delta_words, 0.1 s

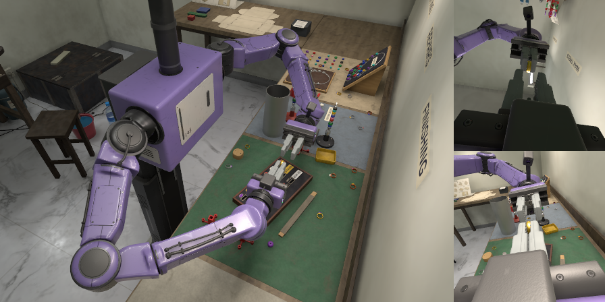R 145 634 572, 48 2 88, 88 -2 -48, 5. L 178 634 631, -48 2 -88, 88 -4 -48, 20. Base. Camera 930, -1 70 71, 100 1 0

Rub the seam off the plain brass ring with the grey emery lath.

R right 9 down 18 near 1 tipnear 9 tipright 2 close 5 L right 12 down 18 away 6 tipnear 2 cw 2 tipright 16
